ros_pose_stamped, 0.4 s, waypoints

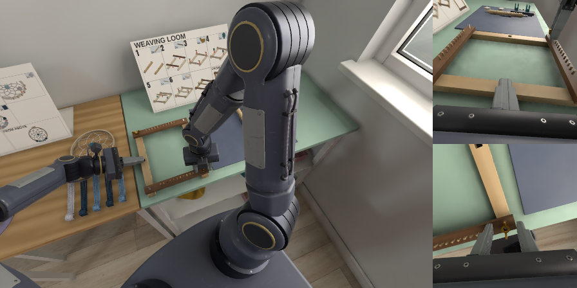R 334 -195 48, 0 0 -100, -43 -90 0, 39. L 508 -21 31, -16 -90 -41, -98 18 -1, 0. Base. Head -35 56. Camera 28 -41 703, 46 -32 -83, -57 -82 0
right_pose: {position: {x: 0.3337, y: -0.1945, z: 0.0478}, orientation: {x: 0.975, y: -0.223, z: 0.002, w: 0.001}}
right_gripper: {position: 0.0394}
left_pose: {position: {x: 0.5075, y: -0.0209, z: 0.0309}, orientation: {x: 0.538, y: -0.646, z: 0.349, w: 0.414}}
left_gripper: {position: 0.0000}
base: {forward: 0.0000, left: 0.0000, turn_left: 0.000}
head: {pan: -0.610, tilt: 0.976}

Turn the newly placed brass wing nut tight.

right_pose: {position: {x: 0.3337, y: -0.1955, z: 0.0494}, orientation: {x: 0.975, y: -0.223, z: 0.002, w: 0.001}}
right_gripper: {position: 0.0344}
left_pose: {position: {x: 0.5078, y: -0.0162, z: 0.0159}, orientation: {x: 0.548, y: -0.653, z: 0.337, w: 0.400}}
base: {forward: 0.0000, left: -0.0001, turn_left: 0.000}
head: {pan: -0.608, tilt: 0.976}
